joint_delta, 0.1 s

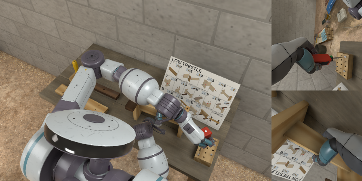R joints 40 10 -42 125 156 77 38, 676 19 98, 98 8 16, 16 2 -99, 25, tips 22 28 150, 30 81 151, 6 66 151. L joints 119 21 -88 124 65 -42 -26, 520 -259 247, 57 -39 -72, 57 82 0, 35, tips 22 -29 153, 29 -85 154, 6 -84 154. Torso joints 410. Base. Camera -73 -300 1222, 53 36 -77, 51 -86 -4

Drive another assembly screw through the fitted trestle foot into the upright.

R501501500501501503497485t504543486i500484497m501491497 L493504497504491501500485t503450479i500533488m501517492
